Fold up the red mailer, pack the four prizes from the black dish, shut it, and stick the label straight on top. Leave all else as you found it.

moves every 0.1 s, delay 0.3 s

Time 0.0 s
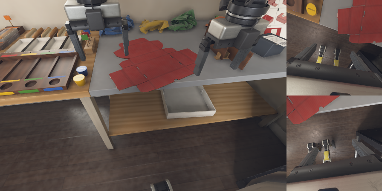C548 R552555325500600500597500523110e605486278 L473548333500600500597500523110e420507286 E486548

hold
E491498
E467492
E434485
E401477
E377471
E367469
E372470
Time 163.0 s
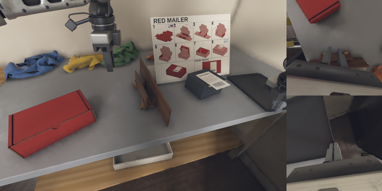C541 R632591334532595505515500401002e621522262 L472555351500600500503500600019e421506300 E502541

R528500510
R522500508
R510500504
R502500501
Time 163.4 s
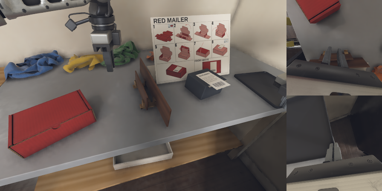C541 R644591338532595505515500401002e618523267 L472555351500600500503500600019e421506300 E502541

hold
hold
R499500508
R498500516
R497500520
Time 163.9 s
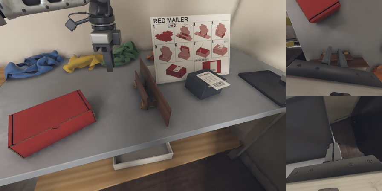C541 R648591340532595505515500401002e618523268 L472555351500600500503500600019e421506300 E502541

R497500519
R498500519
R498500519
R498500519
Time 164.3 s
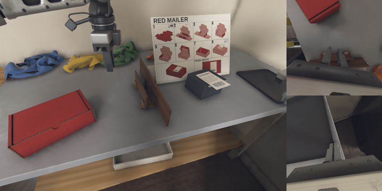C541 R647591346532595505515500401002e612525276 L472555351500600500503500600019e421506300 E502541

R498500518500500500520
R499500512
hold
R501499500
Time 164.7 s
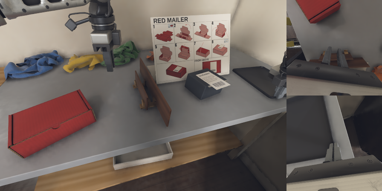C541 R646591354532595505515500401002e603529286 L472555351500600500503500600019e421506300 E502541

hold
hold
R499482500501500500500
R497466499502500501505
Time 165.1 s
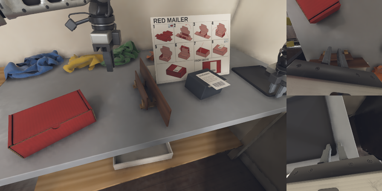C541 R646591356532595504515500401022e600530288 L472555351500600500503500600019e421506300 E502541

R490467497506498503500
R482480495509496506500
R479486494511495507500
R477486494512495507505
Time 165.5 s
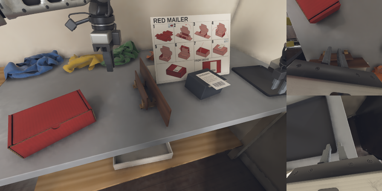C541 R645582356531595507515502401027e606523282 L472555351500600500503500600019e421506300 E502541

R471485492514494509500
R462484490519491513500
R454483487523490515503
R447481483525489516500
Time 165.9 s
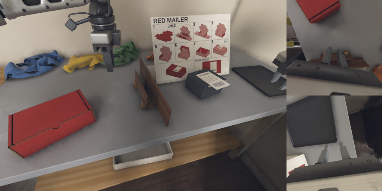C541 R636575353521594525521521405032e619519265 L472555351500600500503500600019e421506300 E502541

R441478479527488517500
R439477475528487518500
R439478473527488518500
R443485476524489516500
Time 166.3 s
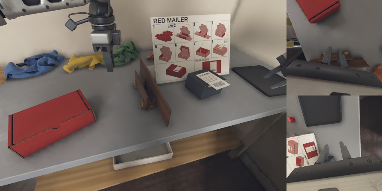C541 R615567347496582557527556422035e628526241 L472555351500600500503500600019e421506300 E502541

R450494481520490513500
R466509492513493509500
R483522502
R494519505501499501500
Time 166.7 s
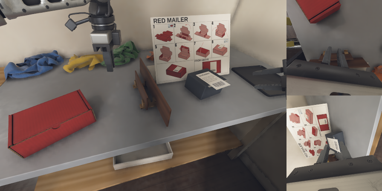C541 R590559337469551580520586453035e629533224 L472555351500600500503500600019e421506300 E502541

R498508503
hold
R500501500
hold
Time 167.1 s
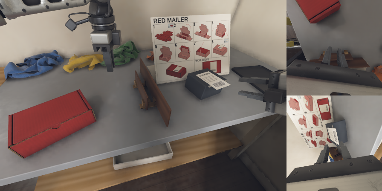C541 R583565337463542583517591461035e629533225 L472555351500600500503500600019e421506300 E502541

hold
R496510513
R491519524
R489520526e498492535
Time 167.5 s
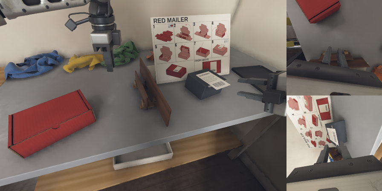C541 R583566337463543583517591461035e629533225 L472555351500600500503500600019e421506300 E502541

R491515521e497493529
R492509517e495496524
R493506514500500500465e497499518
R496502509e498500510
